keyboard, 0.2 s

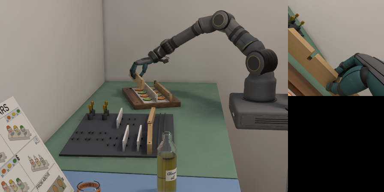R -39 417 1945, -31 95 -8, -92 -32 -21, 7, tips 12 29 105, 17 49 105, 3 50 105. Base. Camera 1370, 0 25 97, 100 1 0

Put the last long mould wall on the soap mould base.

> f21 s2 x7
